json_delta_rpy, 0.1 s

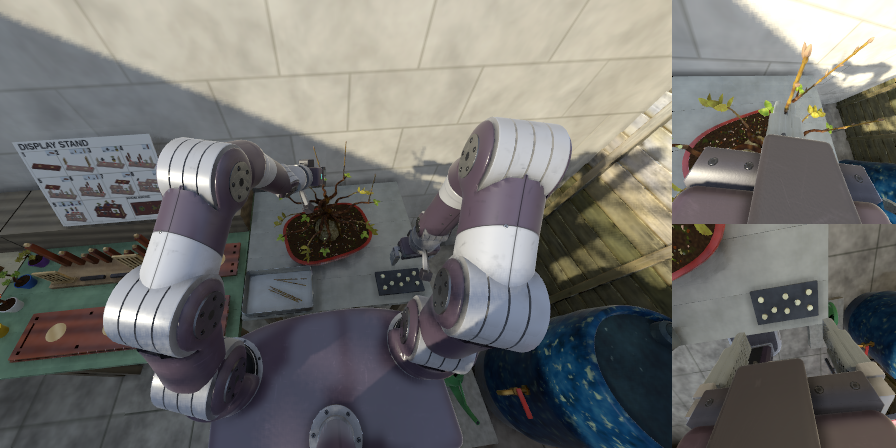R 302 -283 209, 12 -5 -99, -1 -100 5, 94. L 580 -51 328, 65 -47 -59, -40 -88 26, 2. Base. Camera 12 -12 889, 55 -8 -83, -15 -99 0

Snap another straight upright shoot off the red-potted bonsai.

{"left": {"position": {"x": -1.0, "y": -0.9, "z": 0.1}, "rotation": {"roll": 2.9, "pitch": -3.0, "yaw": -0.1}, "grip": 0.00}}
